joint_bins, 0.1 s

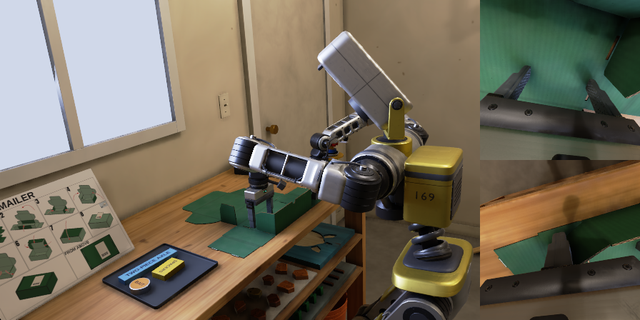R joints 112 59 -122 123 -87 63 -118, 378 -207 29, 8 16 -98, 3 99 16, 0. L joints 104 8 -119 80 -70 67 -118, 474 17 15, 1 0 -100, 3 100 0, 94. Torso joints 342. Base. Camera -277 1074 622, 59 -76 -29, -80 -59 -10

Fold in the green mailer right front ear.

124 115 132 115 137 130 125 0 128 128 128 128 128 128 128 218 128 128 128 128
